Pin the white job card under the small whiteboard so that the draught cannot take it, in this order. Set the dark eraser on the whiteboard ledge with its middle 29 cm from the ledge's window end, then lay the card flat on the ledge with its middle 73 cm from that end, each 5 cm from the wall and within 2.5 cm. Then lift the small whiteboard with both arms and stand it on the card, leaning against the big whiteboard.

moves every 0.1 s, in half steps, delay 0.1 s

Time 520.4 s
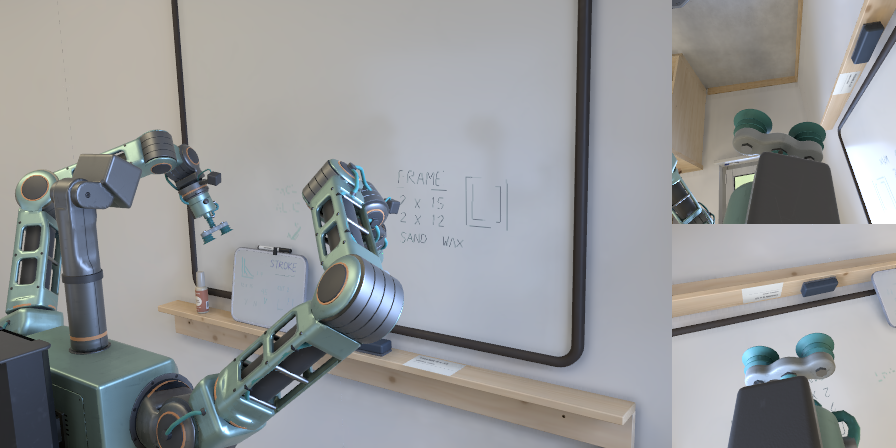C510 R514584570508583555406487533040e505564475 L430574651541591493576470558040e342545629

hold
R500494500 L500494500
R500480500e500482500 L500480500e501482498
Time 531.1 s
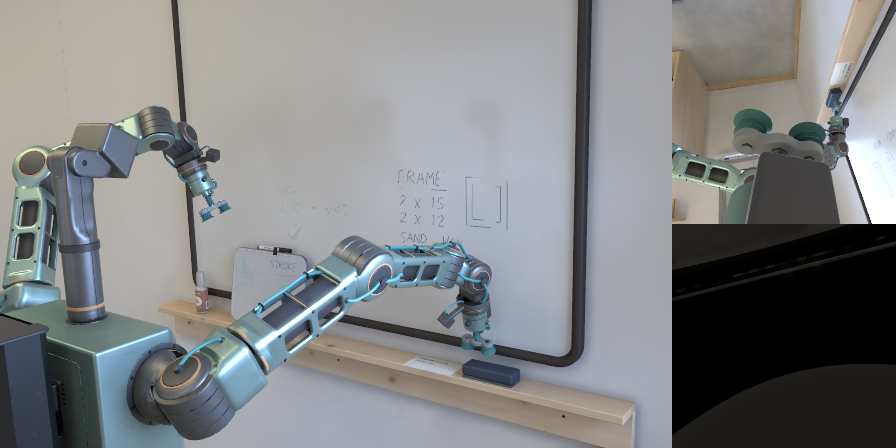C510 R571637623515595526579504439040e508573555 L430561651541591492576470558040e342532629

R401496548514502483500
R402496549514500483500
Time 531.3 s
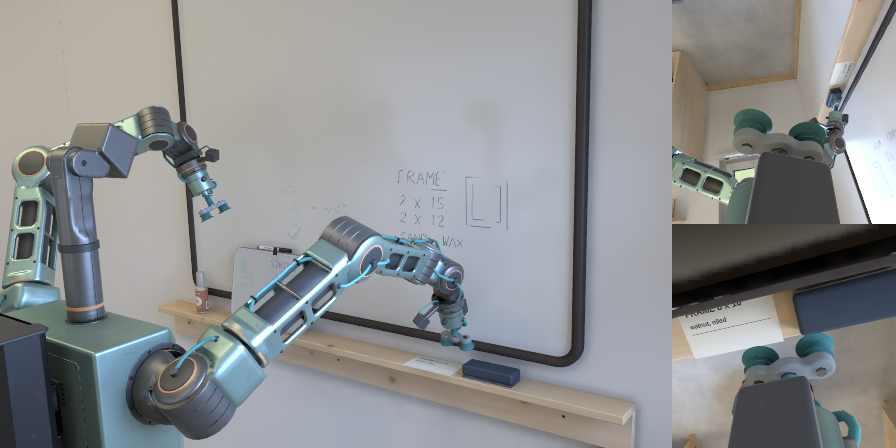C510 R557636630523592532578502438040e502561552 L429561651541591492576470558040e342532629

R409496544513500485500
R442498527509500492500
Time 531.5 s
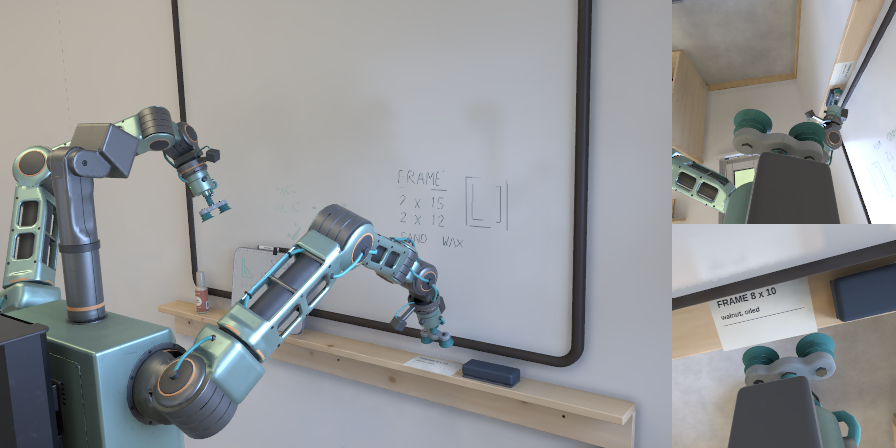C510 R550636634528589536579500438040e500558552 L430561651541591492576470558040e342532629

hold
hold
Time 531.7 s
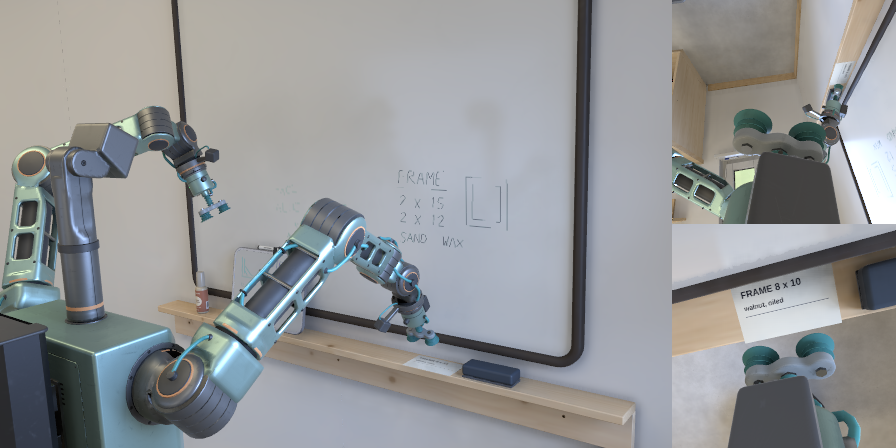C510 R544636636530587538578500438040e497556553 L429561651542591492576470558040e342532629

hold
hold
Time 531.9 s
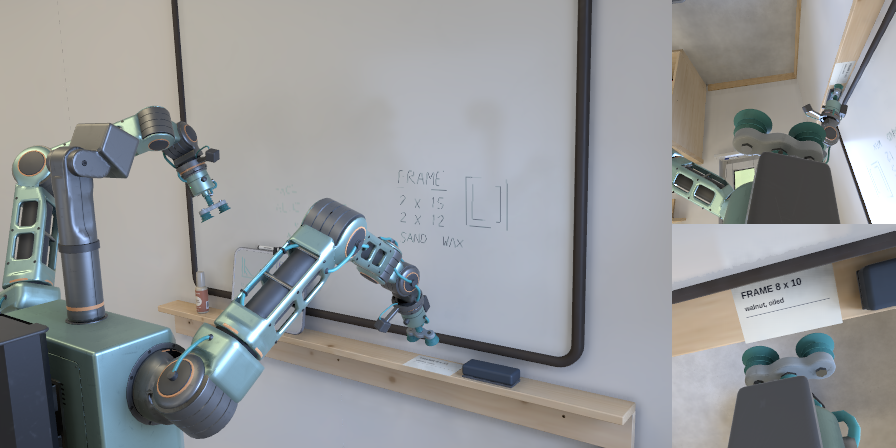C510 R545636636530587538578500438040e497556553 L430561651541591492576470558040e342532629

hold
R499498502
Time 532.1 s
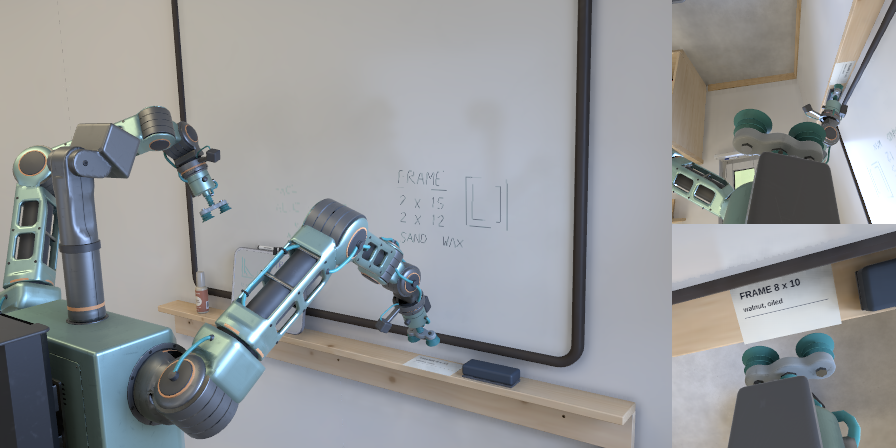C510 R545636636530588538579500438040e497556553 L430561651541591492576470558040e342532629

R499498502
hold
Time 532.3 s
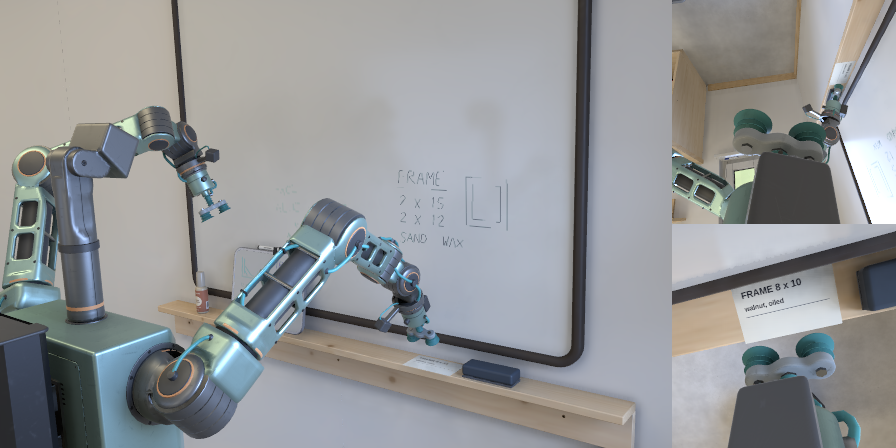C510 R545636636530587538579500438040e497556553 L429561651542591492576470558040e342532629

hold
hold
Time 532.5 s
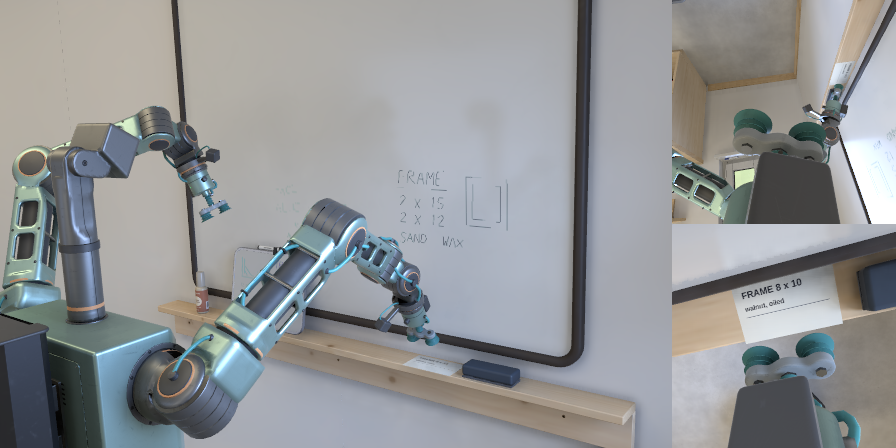C510 R545636636530588538579500438040e497556553 L430561651541591492576470558040e341532629

hold
R512518502495500509500
R523540506491498521500
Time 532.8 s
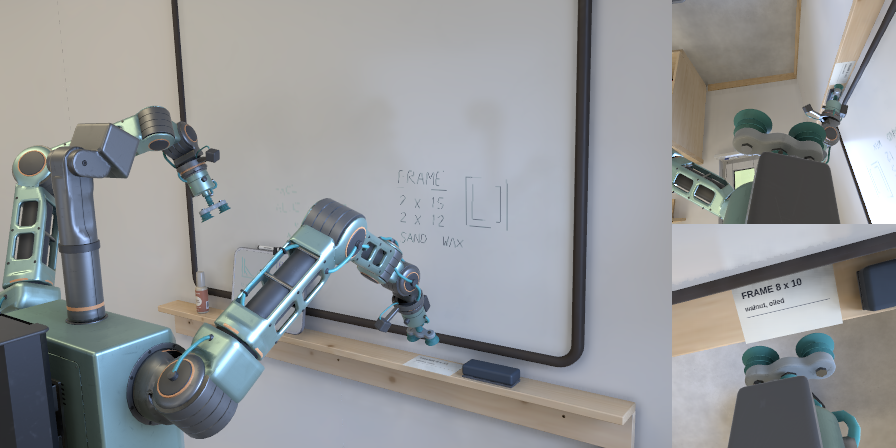C510 R545636636530588538579500438040e497556553 L429561651541591492576470558040e341532629

R529550509490496525500
R529550509488496527500
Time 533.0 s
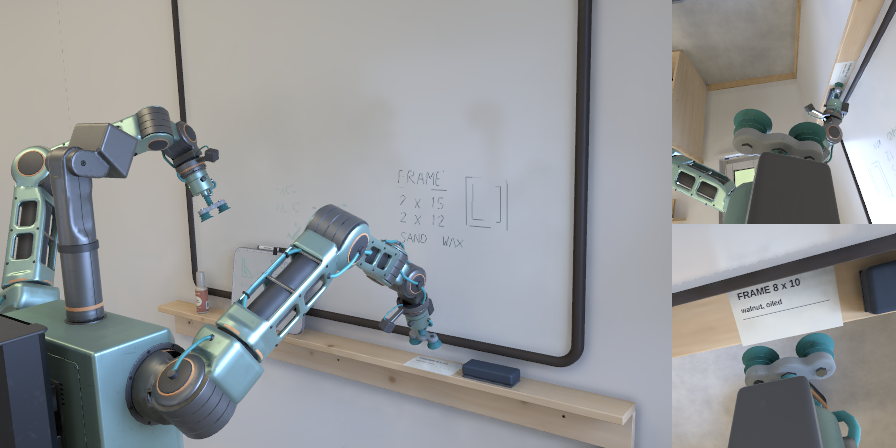C510 R547639637523591535579504439040e499561555 L429561651542591493576470558040e341532629

R526548506490494525500
R522546505489494522460
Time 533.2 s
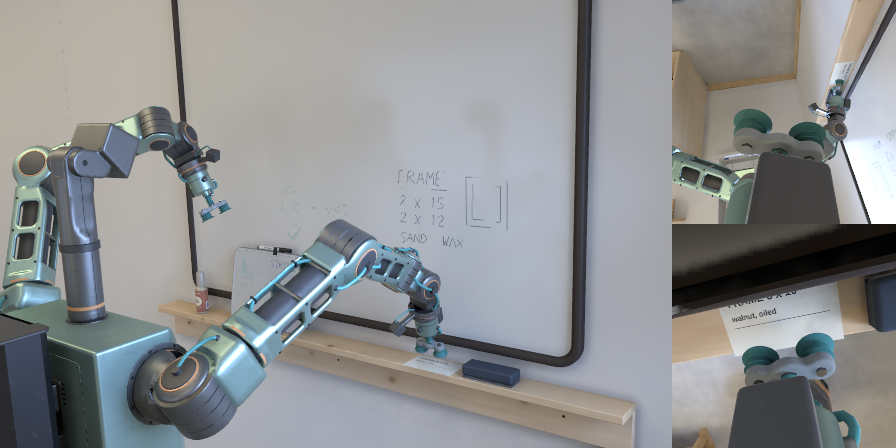C510 R550645638513594532579509439040e502568559 L430562651541591492576470558040e341532629

R515534504494498513500
R506522505
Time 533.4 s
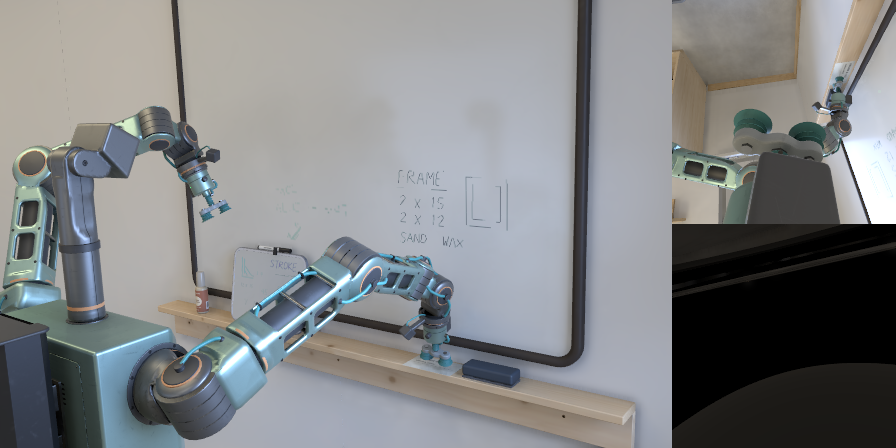C510 R553650638504596528579514441040e504577562 L430561651541591493576470558040e342532629

R501516506
R498516506
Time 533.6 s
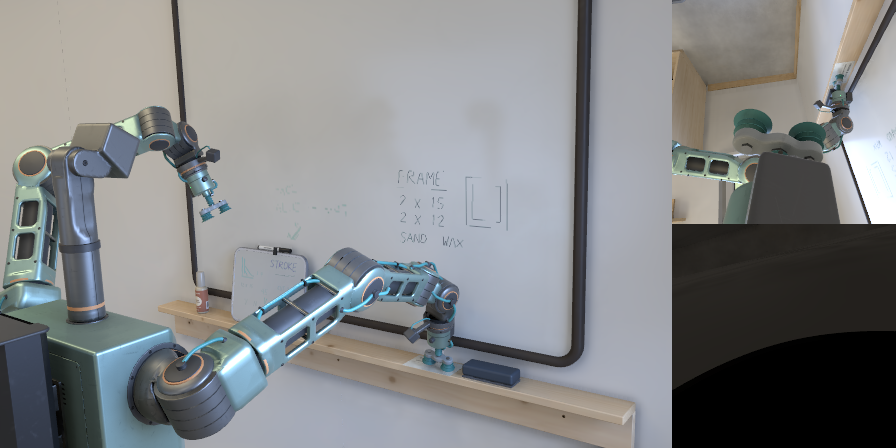C510 R554653639502596527579515441000e504580563 L430562651541591492576470558040e341532629

R499518504
R499518504
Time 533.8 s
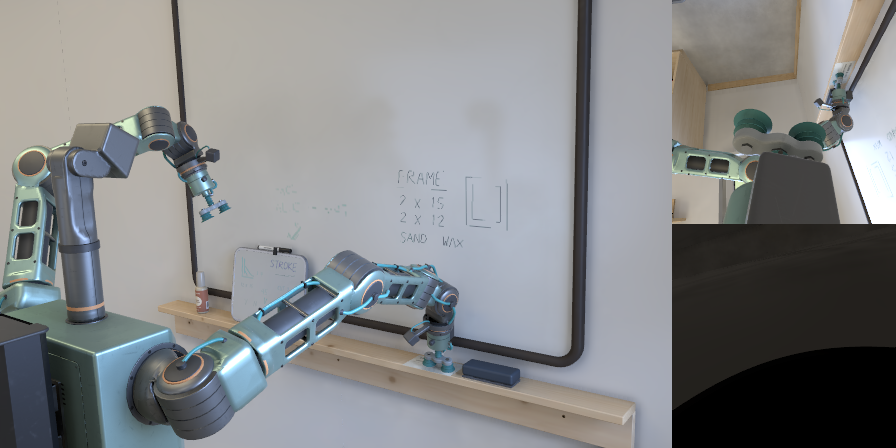C510 R554654639502596527579515440000e504582564 L429561651542591492576470558040e341532629

R500512503
hold
